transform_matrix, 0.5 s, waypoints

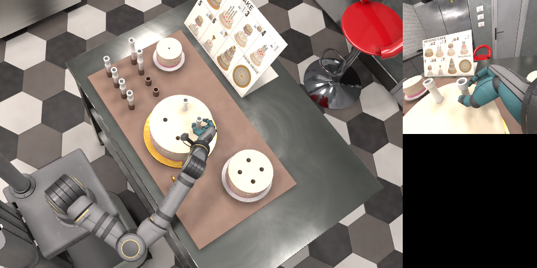R 563 -2 156, 11 82 -56, 99 -13 1, 16, tips 13 19 104, 13 59 106, 5 37 58. Base. Camera 129 -463 1570, 27 28 -92, 83 -54 8
matrix: 0.067 0.992 0.111 0.563 0.552 -0.130 0.824 -0.002 0.831 0.006 -0.556 0.156; gripper: 0.016; thumb: 0.013 0.019 0.104; index: 0.013 0.059 0.106; middle: 0.005 0.037 0.058
base: 0.000 0.000 0.000

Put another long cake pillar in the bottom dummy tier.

matrix: 0.067 0.992 0.111 0.556 0.552 -0.129 0.824 -0.015 0.831 0.006 -0.556 0.206; gripper: 0.020; thumb: 0.013 0.017 0.104; index: 0.013 0.062 0.106; middle: 0.005 0.037 0.062
base: 0.000 0.000 -0.001
